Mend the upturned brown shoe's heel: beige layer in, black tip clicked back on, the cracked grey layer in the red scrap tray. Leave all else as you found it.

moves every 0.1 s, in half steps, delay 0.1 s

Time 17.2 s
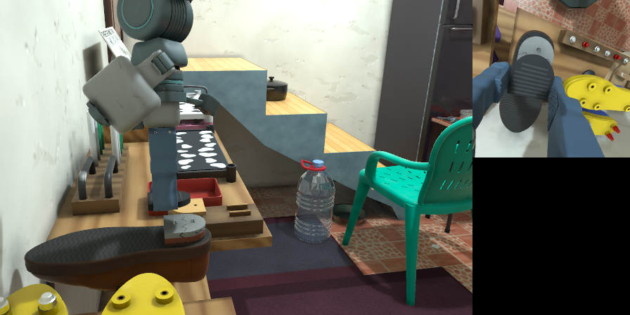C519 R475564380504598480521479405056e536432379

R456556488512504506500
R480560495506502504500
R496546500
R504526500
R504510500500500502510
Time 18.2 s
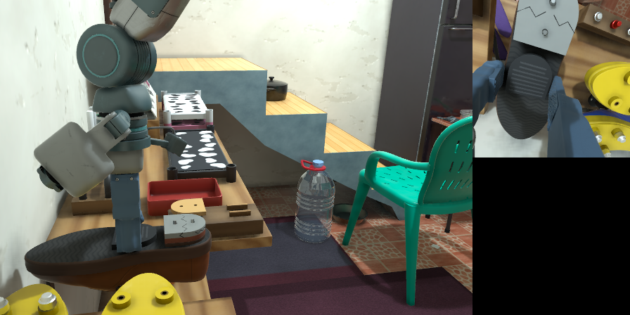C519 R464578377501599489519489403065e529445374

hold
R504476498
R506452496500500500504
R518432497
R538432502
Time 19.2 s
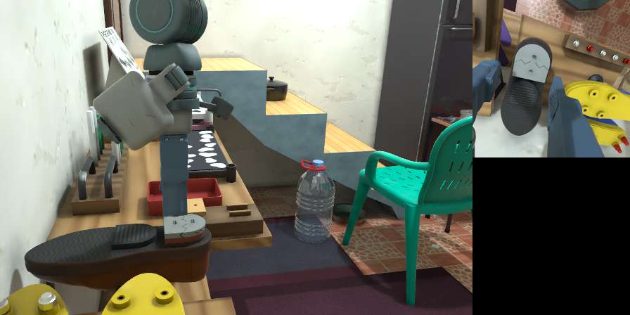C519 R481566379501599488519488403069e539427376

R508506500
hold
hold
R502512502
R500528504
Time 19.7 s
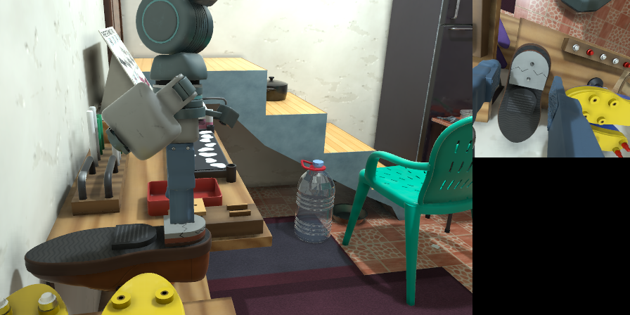C519 R482568380502599488519488403069e538428376

R502534504
R502526504
R502512502
R502504500
R502498500
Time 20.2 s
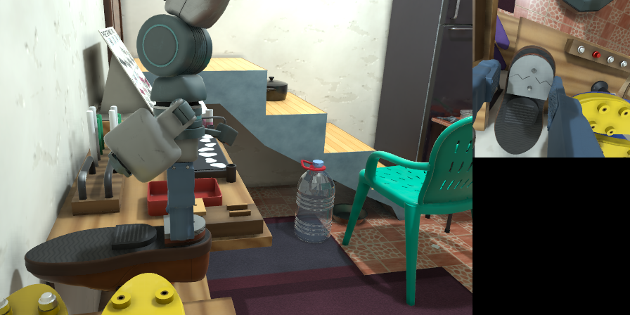C519 R482575381502599488519488403069e535433377

R502498500500500500479
hold
hold
hold
hold
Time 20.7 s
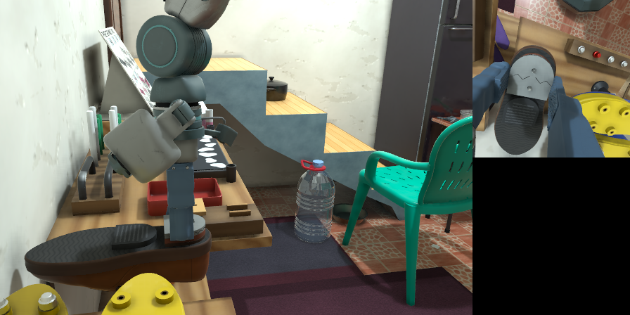C519 R482575381502599488519488403057e535433378

hold
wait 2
R504482498
R504466498
R502452500
R502450504500502500500
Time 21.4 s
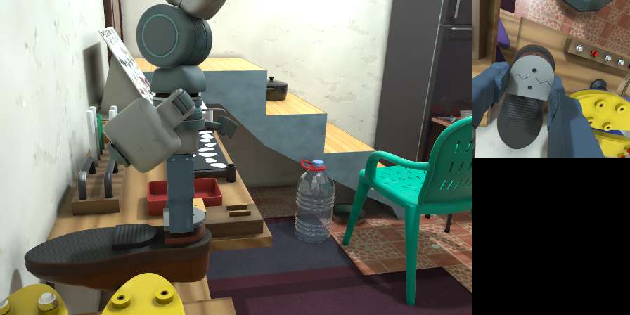C519 R482571381502599488519488403056e536431377

R495452528500518500500
R488462554500536500500
R480478584500554500500
R476492602500564500500
R474498611500570500500
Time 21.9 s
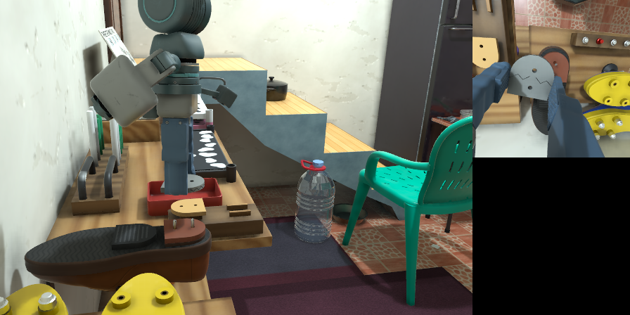C519 R479562394499599488491488401056e540426382

R475498611501572502500
R474496609501572502500
R474496610501572502500
R473496610501572502500
R473500610501570501500
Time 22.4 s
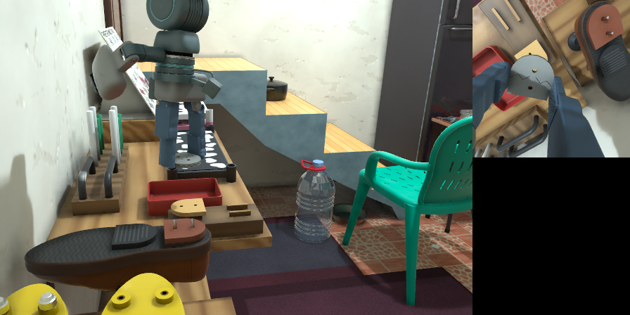C519 R471562422492599490433487427056e541434397

R476510609502570501500
R477526605502568501500
R481552587502556501500
R485574562501540502500
R493574533502522502500
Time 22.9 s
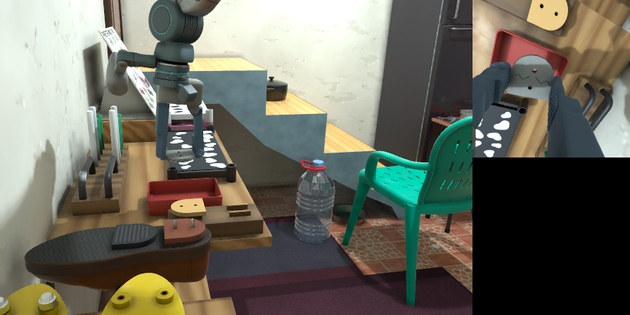C519 R465570448489599496404488474056e540449409

R499558512
R502530500502502500500
hold
hold
hold
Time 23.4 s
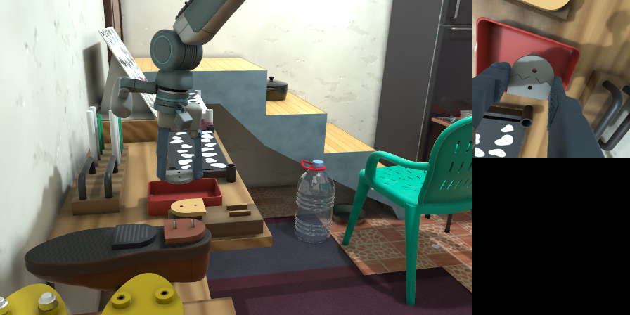C519 R464581451488599498403488481056e538460412

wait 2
R506524496
R510550496500498502500
R508564496
R504550500500500502510
R504528500500500502508
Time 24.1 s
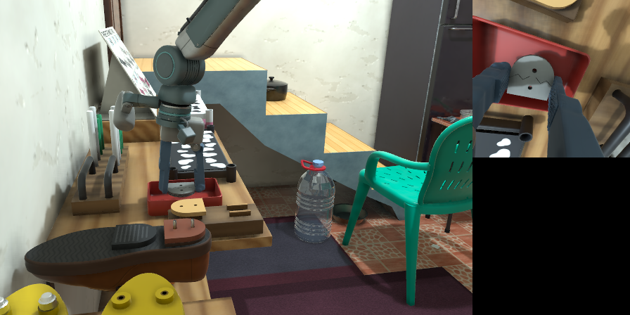C519 R465589451487599497403487480056e537466413

hold
R504496500500500500500
hold
hold
hold
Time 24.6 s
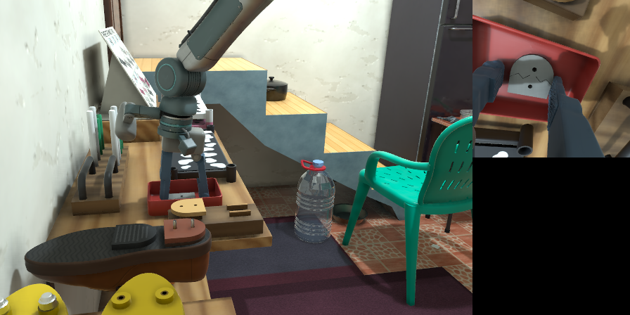C519 R465593451487599497403487481065e537469413

R502472498
R502446498
R502422500
R504420498500502500504
R506428494500516500500
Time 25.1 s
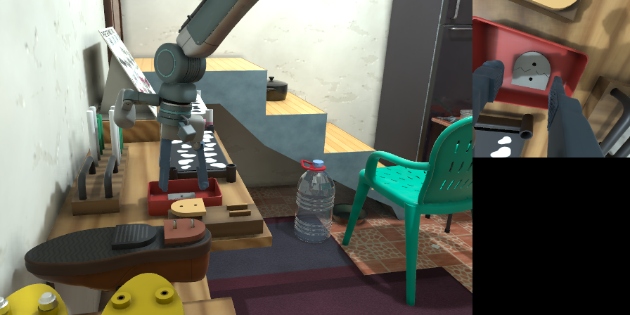C519 R465585451487599497403487480065e538462413

R512448486500532500500
R518468480498548500500
R522484476498558500500
R524492473500564498500
R524496474499564498500
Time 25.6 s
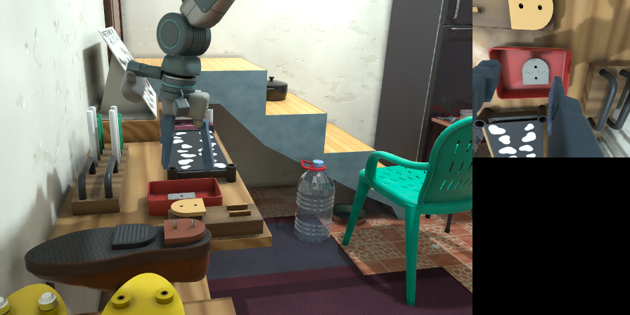C519 R468573447486599501402486512069e540448409

R523496473500564500500
R525498475500564500500
R524496472500564500500
R525498474499564499500
R523496473498564499500
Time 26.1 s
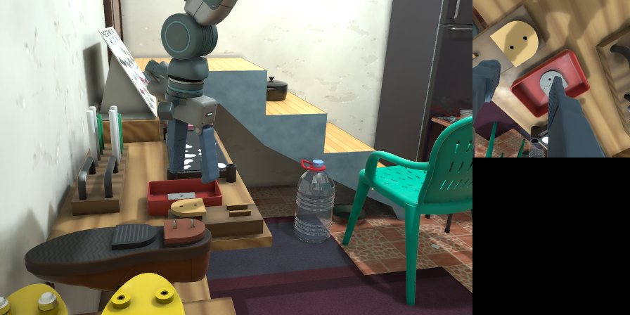C519 R474573441489599508424487563069e540442404

R525498474498562499500
R525502475500560500500
R522508477500556500500
R516518482501542498500
R510524490498528498500
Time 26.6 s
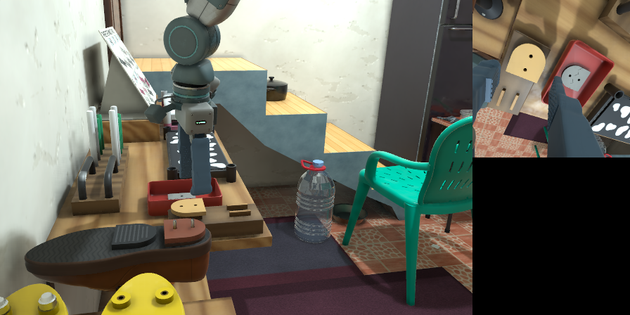C519 R479574434495599512468487594069e539439399

R507518495
R506504498500504500500
R504496498
hold
R500500500
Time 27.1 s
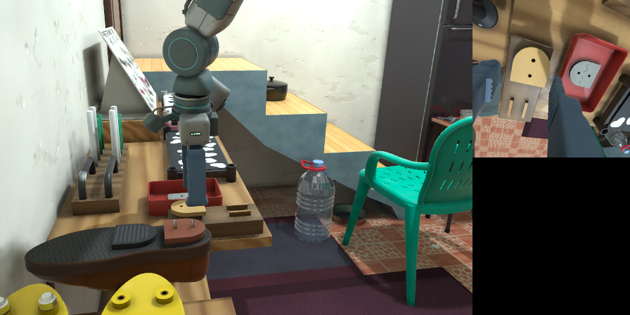C519 R480578433497599512480487597069e538441399

R498514498
R496528496
R496534494
R498528494
R502514496
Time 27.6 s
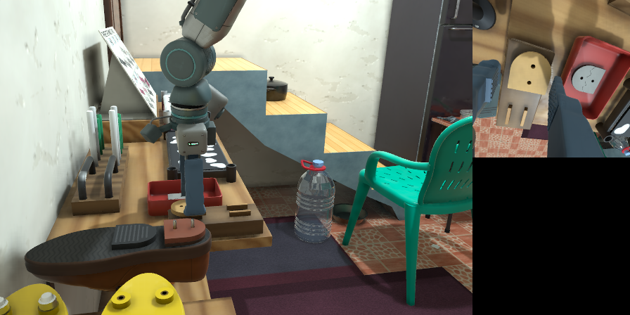C519 R479583432498599512480488597069e536445399

R504504498
hold
R502498498498500500479
hold
hold
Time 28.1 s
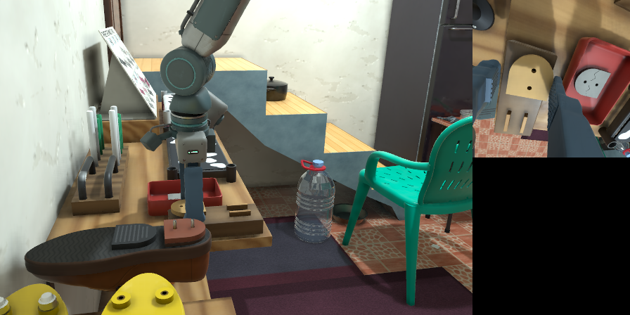C519 R479585432497599512480488597069e535447399

hold
hold
hold
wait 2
R502472498500496500500
R502448492500488500500
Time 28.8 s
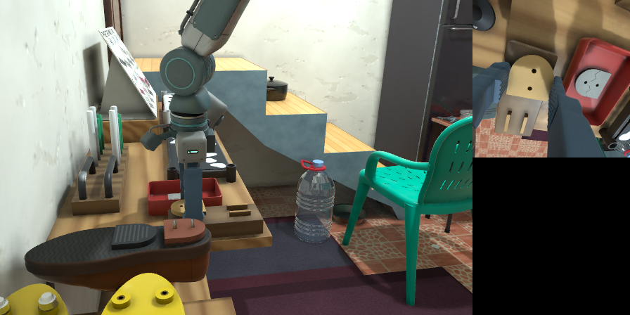C519 R479586431498599511480488597057e535447399

R503428480500468502500
R503428470500448500500
R502440464500434500500
R502458461500430500500
R504474460500430500500
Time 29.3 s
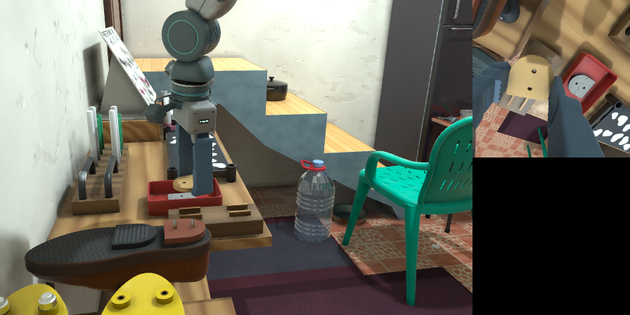C519 R479571426494599510449488585057e540434395

R502478460500430500500
R504486458500430500500
R505488460500430500500
R506494459500430500500
R504494460500430500500
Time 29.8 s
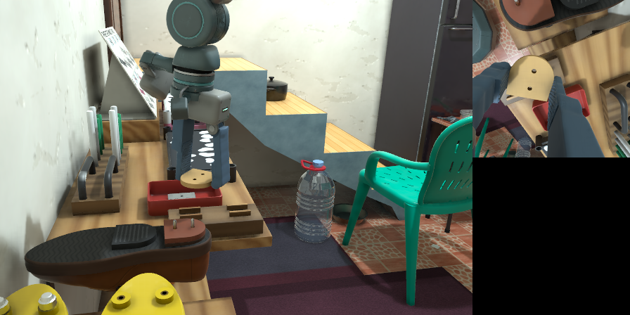C519 R480567416489599505408488538057e542428391

R505496458500430500500
R504496459498430501500
R505498461498430500500
R506498460500428500500
R505498458500428500500
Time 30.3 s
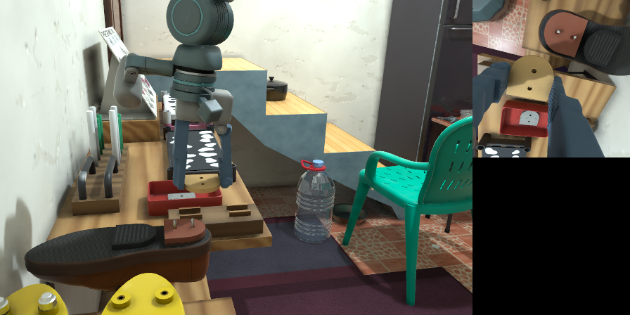C519 R480566405488599497403488477057e542426388

R505496458500430500500
R506496460498430499500
R506496461498430499500
R505498460500430500500
R506498460500430500500
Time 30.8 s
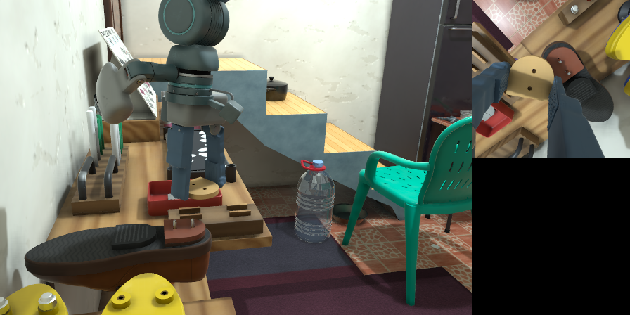C519 R481566395493599491436488424057e541426384

R507498459500430500500
R508498461499430498500
R506502463500432500500
R504506464498436501500
R504518472498452500500
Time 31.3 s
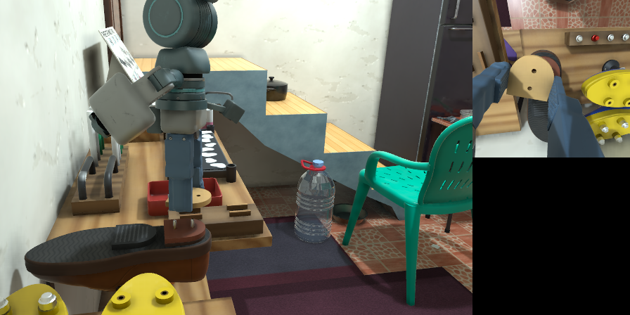C519 R482567385500599488492488401057e539427379

R504526483500470500500
R506520492500486500500
R504504496500494500500
hold
hold
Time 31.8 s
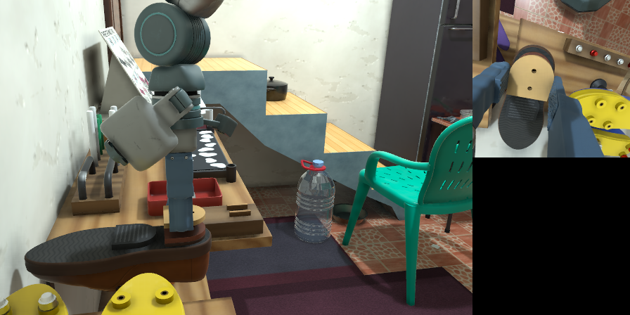C519 R482571381503599488518488402057e536431377

R502500500
R502502500500500498500
R502506500
R502508498
R502510498
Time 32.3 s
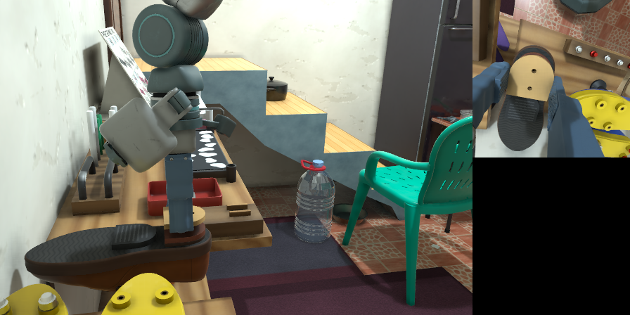C519 R482572381504599488518488402057e536432377

R502512500
R502510500
R504506500
R504502498
hold
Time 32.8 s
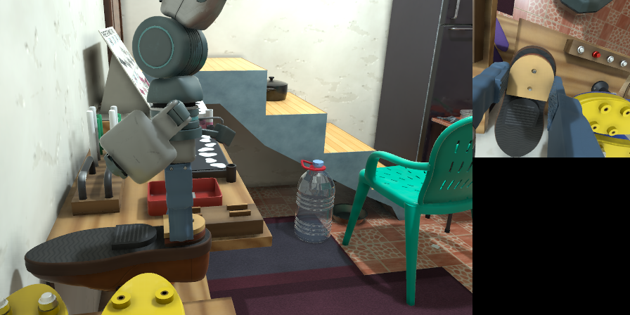C519 R482575381504599488518488402057e535434378

hold
hold
R502500500500500500510
R502500500500500500508
hold
R502498500
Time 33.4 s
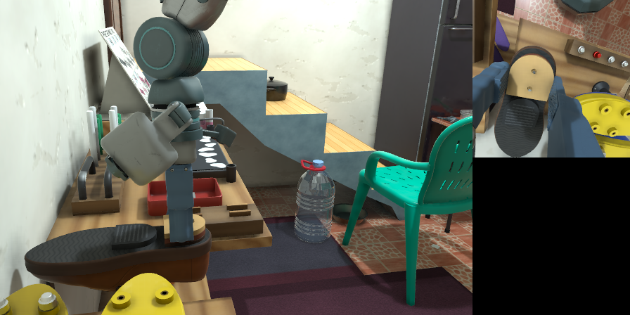C519 R482575381503599489518488402063e535434377

hold
hold
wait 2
R502474498
R502452494500500500503
R494438492
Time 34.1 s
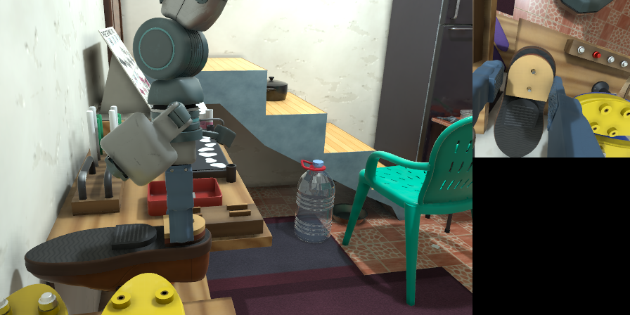C519 R482575381504599488518488402065e535433377

R482440491
R452454488500498502500
R433476485
R429508483500500502500
R443532485500500502500
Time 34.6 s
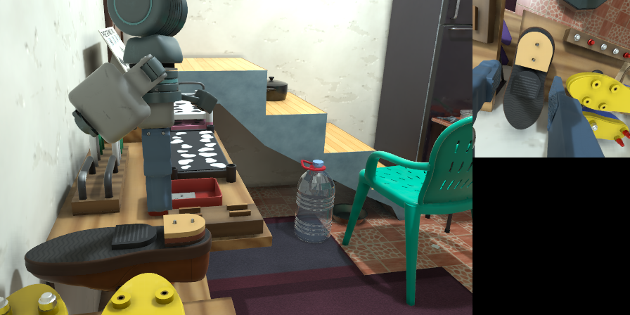C519 R473562378503599489519488403068e537430375

R466540490
R488534495
R500518498
R502504500
R502498500500500502500
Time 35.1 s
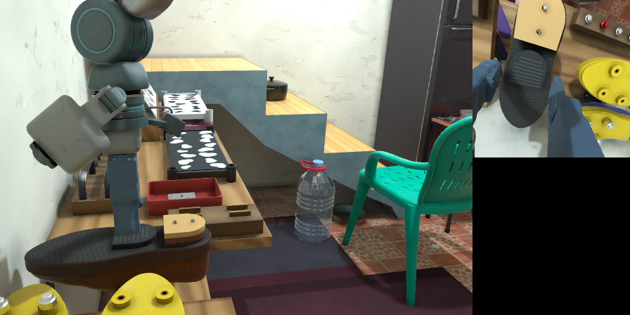C519 R465571376503599488519488403068e531440374

hold
R502500500
R500512504500502502500
R500524510500504502500
R500530510
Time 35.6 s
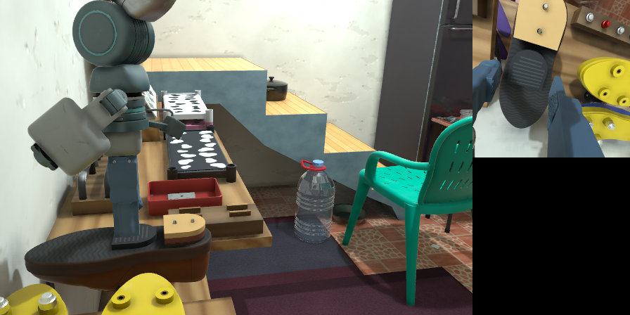C519 R464572377501599488519488402068e531441374

R500524508500502500500
R502514502
hold
R504498500
R502498500500500500483
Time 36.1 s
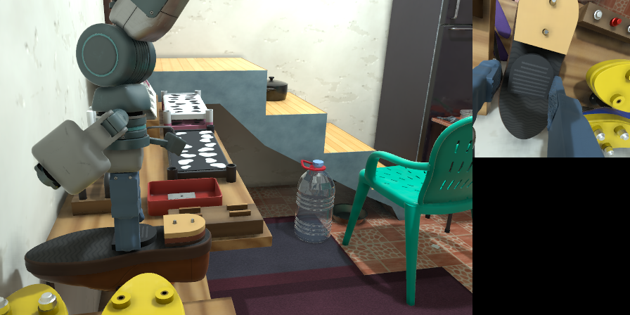C519 R464578378501599488517488402068e529445375

hold
hold
hold
hold
hold
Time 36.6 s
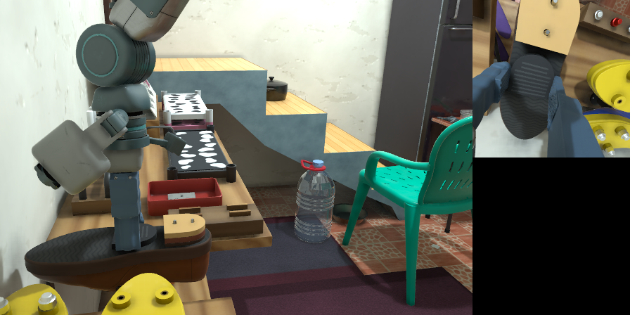C519 R464578378502599488517488402056e529446375

R504498500500500500494
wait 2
R506476500500500500490
R512456500
R530436505
R556438508500498500500
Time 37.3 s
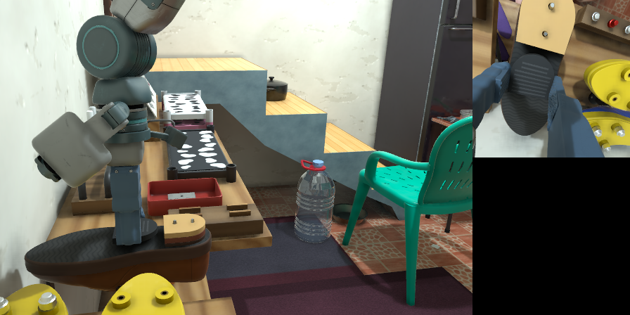C519 R464574378501599489517489402056e530442375

R576456510500496500500
R582484511
R560514509
R532526506
R512522501
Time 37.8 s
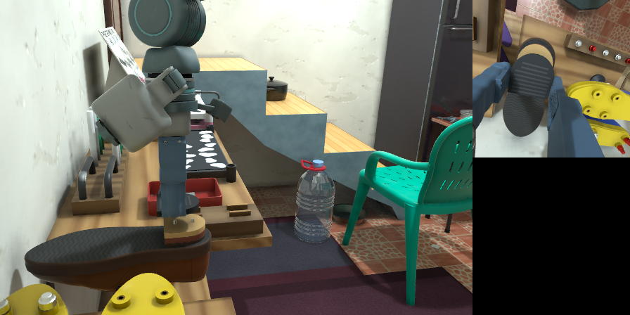C519 R480567381501599489519489402056e538428377

R506506498500498500500
hold
hold
R502502500
R502506500
